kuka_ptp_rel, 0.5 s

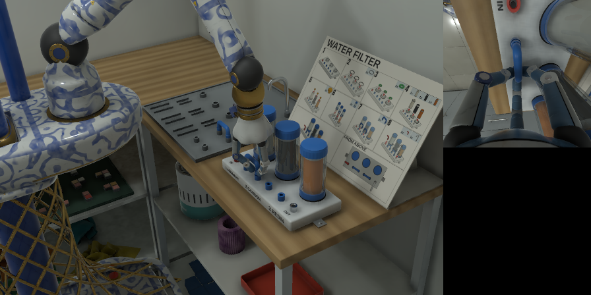R joints 26 46 -27 105 40 36 -48, 391 -336 64, 7 0 -100, 86 -51 6, 11, tips 0 -11 146, 11 6 147, -15 8 147. Torso joints 584. Base. Camera -135 -1278 782, 36 77 -52, 89 -45 -6

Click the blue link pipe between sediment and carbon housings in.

GRIP(29.3)
SET_thumb({thumb_x 0.0, thumb_y -10.5, thumb_z 0.5})
SET_index({index_x 9.6, index_y 4.6, index_z -0.9})
SET_middle({middle_x -4.3, middle_y 3.3, middle_z -0.1})
